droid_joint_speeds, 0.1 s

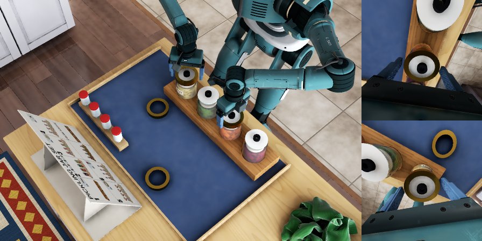R joints 110 9 -111 92 -71 72 38, 429 16 147, 0 0 -100, 63 -78 0, 96. L joints 112 55 -116 110 -80 79 -39, 432 254 147, 0 0 -100, -100 0 0, 96. Torso joints 367. Base. Camera 1124 849 1497, -34 -43 -84, -76 65 -2

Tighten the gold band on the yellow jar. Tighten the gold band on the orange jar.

[-0.15, 0.02, 0.19, -0.03, -0.16, 0.18, -1.96, 0.13, 0.11, -0.04, -0.13, 0.02, 0.02, -0.05, 2.00, 0.13, -0.001, 0.000, 0.000, 0.00]
